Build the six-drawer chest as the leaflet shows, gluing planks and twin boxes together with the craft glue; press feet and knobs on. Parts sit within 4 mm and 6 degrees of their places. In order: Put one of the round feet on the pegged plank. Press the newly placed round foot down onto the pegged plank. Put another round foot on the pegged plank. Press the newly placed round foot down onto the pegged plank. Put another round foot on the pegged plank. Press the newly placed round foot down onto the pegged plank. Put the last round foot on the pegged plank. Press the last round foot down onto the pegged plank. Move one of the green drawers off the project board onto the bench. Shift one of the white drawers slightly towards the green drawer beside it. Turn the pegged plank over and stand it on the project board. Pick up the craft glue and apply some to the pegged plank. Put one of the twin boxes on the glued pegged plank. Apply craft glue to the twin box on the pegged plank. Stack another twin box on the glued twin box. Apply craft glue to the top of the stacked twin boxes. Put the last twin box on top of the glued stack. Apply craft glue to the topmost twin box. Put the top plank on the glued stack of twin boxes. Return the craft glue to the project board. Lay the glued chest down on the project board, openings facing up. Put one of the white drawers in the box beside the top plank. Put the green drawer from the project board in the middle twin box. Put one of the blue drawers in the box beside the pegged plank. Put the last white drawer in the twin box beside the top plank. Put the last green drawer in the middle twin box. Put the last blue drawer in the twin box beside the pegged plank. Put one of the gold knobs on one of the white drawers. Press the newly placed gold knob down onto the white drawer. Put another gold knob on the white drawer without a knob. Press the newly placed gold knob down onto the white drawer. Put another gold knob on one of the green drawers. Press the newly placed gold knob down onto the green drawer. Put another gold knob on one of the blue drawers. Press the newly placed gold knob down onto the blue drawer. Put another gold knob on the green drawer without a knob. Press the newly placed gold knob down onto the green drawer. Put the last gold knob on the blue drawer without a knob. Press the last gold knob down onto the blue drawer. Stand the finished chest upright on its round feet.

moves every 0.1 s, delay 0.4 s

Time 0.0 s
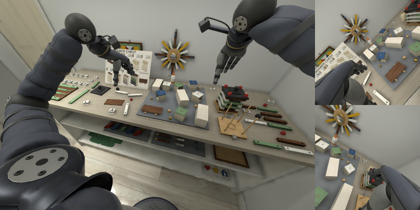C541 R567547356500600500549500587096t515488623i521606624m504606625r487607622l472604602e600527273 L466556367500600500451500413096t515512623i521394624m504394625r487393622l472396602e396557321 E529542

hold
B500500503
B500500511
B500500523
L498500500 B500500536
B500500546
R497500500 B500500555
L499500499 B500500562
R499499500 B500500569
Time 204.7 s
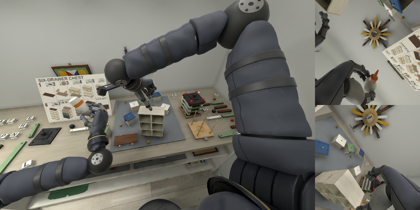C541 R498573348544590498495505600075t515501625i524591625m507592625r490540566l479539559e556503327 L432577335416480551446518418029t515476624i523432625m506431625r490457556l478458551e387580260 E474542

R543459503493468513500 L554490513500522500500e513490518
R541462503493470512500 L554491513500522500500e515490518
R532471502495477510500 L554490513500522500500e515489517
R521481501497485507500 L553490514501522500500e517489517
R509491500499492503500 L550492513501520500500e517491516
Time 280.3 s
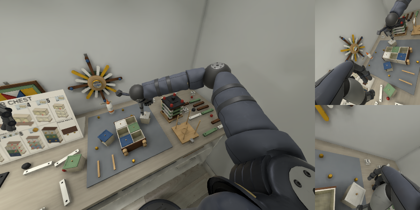C541 R484611374501600502517498599047t515504624i515589626m506544574r490540566l478539559e558542343 L407552291500600500482500402023t515473624i524434626m507434625r490460566l479460559e372528197 E474542

R500522501
R500519500
R500515500
R500509500
hold
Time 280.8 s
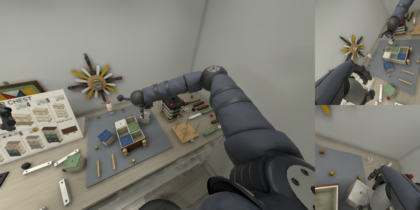C541 R484620374501600502517498599047t515504624i515589626m506544574r490540566l478539559e556545343 L407552291500600500482500402023t515473624i524434626m507434625r490460566l479460559e372528197 E474542

hold
Rt500504500i500497500
Rt500505500i500496500
Rt500505500i500496500
Rt500505500i500496500
Rt500504500i500496500
Rt500504500i500496500
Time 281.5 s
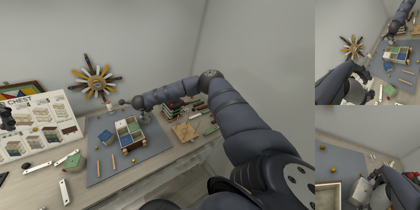C541 R484625374501600502517498599047t515505624i515589626m506544574r490540566l478539559e555549343 L407552291500600500482500402023t515473624i524434626m507434625r490460566l479460559e372528197 E474542

Rt500501500i500499500
Rt500505500i501495500m500500499r500500499
Rt501510499i502490499m500500497r500500497l501501498
Rt501513499i501487499l501501497
Rm500500497r500500497
Rt501514499i501486499m500500497r500500497l501500498
Rm500500497r500500497l501500498
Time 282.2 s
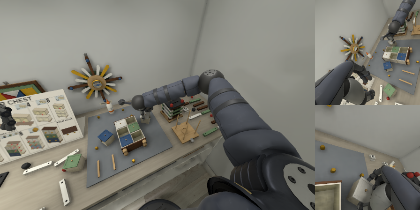C541 R484625374501600502517498599038t515511624i514583626m506544574r490540566l478539559e555549343 L407552291500600500482500402023t515473624i524434626m507434625r490460566l479460559e372528197 E474542

Ri501487499m500500497r500500497l500500498
hold
R500498500500499500500m500500497r500501497l500500498
R499487499498497499500
R497475499496493497500m500500497l500501498
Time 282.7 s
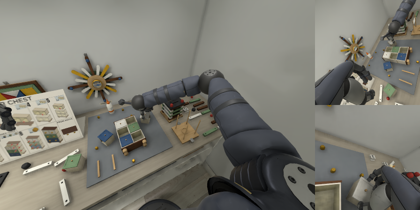C541 R484625374501600502517498599036t515512624i515582625m506544569r490540561l479539555e555549343 L407552291500600500482500402023t515473624i524434626m507434625r490460566l479460559e372528197 E474542

R495474498494488495500e501480498
R493480497491483492500m500501498r500501499l500501499e499482498
R490483496489477491500
R488485495488474491500
R489487495489474492500r499501499l500501499
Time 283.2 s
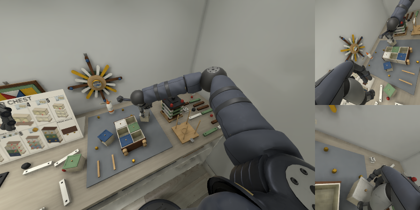C541 R483618374504600498509502600036t515512624i515582625m506544564r490541557l479540552e556546343 L407552291500600500482500402023t515473624i524434626m507434625r490460566l479460559e372528197 E474542

R490489495490476493500
R490489495491474495500
R489490494491471496500e494498500
R490491494492473497500e494498500
R491492495493475499500e496500500
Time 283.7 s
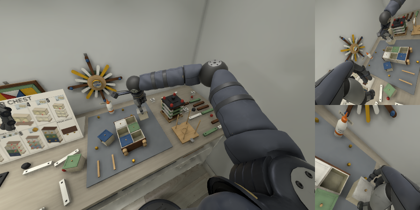C541 R478610371523596484469523592036t515512624i515582625m506545563r490542556l478541551e554540343 L407552291500600500482500402023t515473624i524434626m507434625r490460566l479460559e372528197 E474542

R492493494493473500500
R491493493494470501500
R491494493495472503500
R492495493496475504500
R492496493498474505500
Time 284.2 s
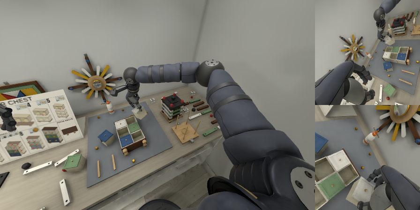C541 R473605368536592485431537562036t515512624i515582625m506545563r490542556l478542551e551540343 L407552291500600500482500402023t515473624i524434626m507434625r490460566l479460559e372528197 E474542

R491496493499471506500
R492498493499472507500e501507501
R493499493500475508500
R493500493501475510500
R493501493502474511500
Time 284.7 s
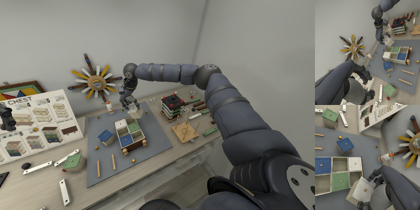C541 R468602365535594498408535517036t515512624i515582625m506545563r490542556l478542551e550544343 L407552291500600500482500402023t515473624i524434626m507434625r490460566l479460559e372528197 E474542

R494504493503476511500
R495508494504479511500
R497514496502486507500
R498517498501493504500
R499512499
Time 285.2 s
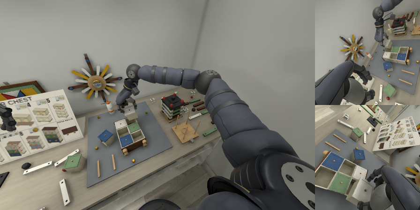C541 R463602361516598513406519471036t515512624i515582625m506545563r490542556l478542551e553550344 L407552291500600500482500402023t515473624i524434626m507434625r490460566l479460559e372528197 E474542

hold
R500500500
hold
R500501499
R500503499500500499500e499498500
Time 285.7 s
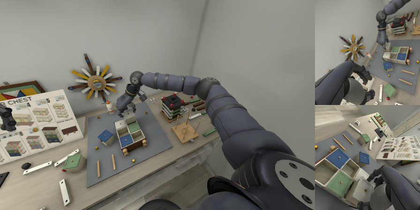C541 R462609360504598518411511455036t515512624i515582625m506545563r490542556l478542551e555557343 L407552291500600500482500402023t515473624i524434626m507434625r490460566l479460559e372528197 E474542

R500504499e499498500
R500504498499500499500e499498500
R500503497497500500500e499502500
R499502499496500501500
R500504501495500502500
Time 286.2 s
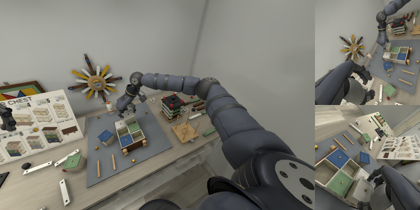C541 R461610360505598518411512455036t515512624i515582625m506545563r490542556l478542551e555557343 L407552291500600500482500402023t515473624i524434626m507434625r490460566l479460559e372529197 E474542

R501505503495500502500
R502504505494500502500
R502504505494500502500
R501504504495500502500
R501504504495500501500
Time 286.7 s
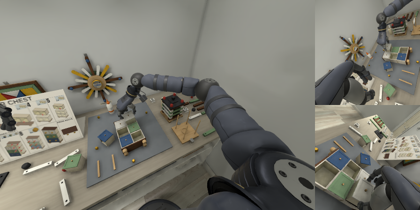C541 R461611359503599512411509455036t515512624i515582625m506545563r490542556l478542551e555558343 L407552291500600500482500402023t515473624i524434626m507434625r490460566l479460559e372528197 E474542

R502505504495500501500
R501505503
R501505501
R500505499
R500506500
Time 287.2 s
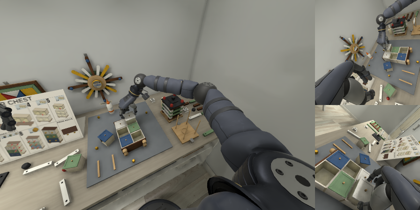C541 R462614361500600501411500454036t515512624i515582625m506545563r490542556l478542551e554562343 L407552291500600500482500402023t515473624i524434626m507434625r490460566l479460559e372528197 E474542

R500506500
R500506500
R500505500
R500505500
R501506500
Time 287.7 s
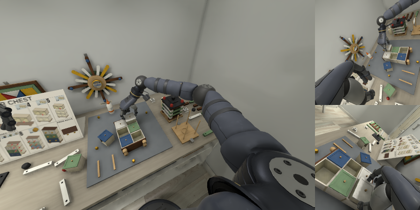C541 R462617362500600499411499454036t515512624i515582625m506545563r490542556l478542551e553564343 L407552291500600500482500402023t515473624i524434626m507434625r490460566l479460559e372528197 E474542

R501506500
R500506500
R500505500
R500504500
R500502500
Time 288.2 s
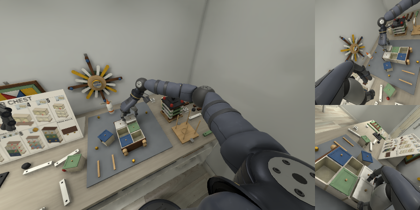C541 R462620362500600500411499454036t515512624i515582625m506545563r490542556l478542551e553566343 L407552291500600500482500402023t515473624i524434626m507434625r490460566l479460559e372528197 E474542

Rt501509499i500492499
Rt500501500i500499500
Rt500499500i500501500
Rt500498500i500503500
Rt500497500i500504500
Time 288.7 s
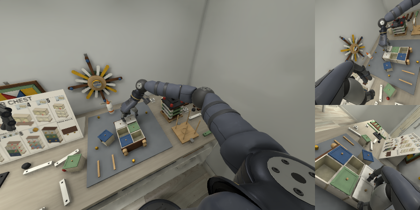C541 R462622362499600500411499454036t515512624i515582625m506545563r490542556l478542551e553567342 L407552291500600500482500402023t515473624i524434626m507434625r490460566l479460559e372528197 E474542

Rt500496500i500505500m500500502r500499501l500499501
Ri500505500m500499506r501497503
Rr500499506l501498505
R500501500m500500506r500499505l501499503
Rm500500506l501498504
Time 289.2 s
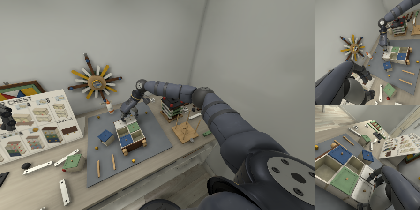C541 R462622362499600499411499454040t515509624i515584625m506545563r490542556l478542551e553567342 L407552291500600500482500402023t515473624i524434626m507434625r490460566l479460559e372528197 E474542

Rr500500502l501499504
Rr500500502
Ri501500500m500500501r500500502l500500503
Rr500500502
Rr500500502
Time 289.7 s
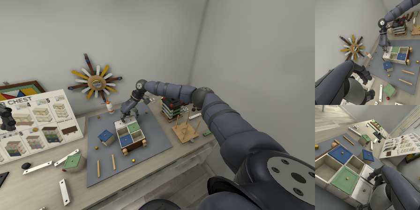C541 R462622362499600500411499454045t515506624i515588625m506544572r490540562l479539556e553567342 L407552291500600500482500402023t515473624i524434626m507434625r490460566l479460559e372528197 E474542

E505500
E526500
Ri500500501 E558500
E590500
E610500
E613500
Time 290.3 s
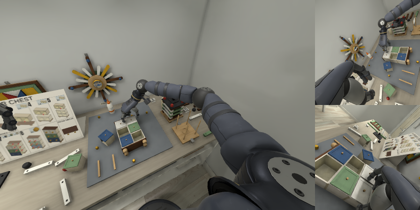C541 R464622363499600500411499455045t515506624i515588625m506544574r490540566l478539560e554567342 L408552292500600500481500402023t515473624i524434626m507434625r490460566l479460559e372528199 E475542

E596500
Ri500500499 E564500
hold
hold
hold
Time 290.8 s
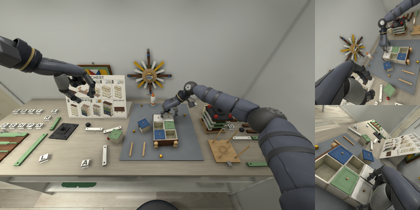C541 R530622366499600500400499503045t515506624i515588626m506544574r490540566l478539560e600567304 L447552330500600500437500422023t515473624i524434626m507434625r490460566l479460559e371528265 E503542

hold
Ri499500500
hold
R500499500
R498490500i500499500
R494479499500501500500t500498500i500501500e501487502
R479479497500502500500e498485504
R461486494500504500500
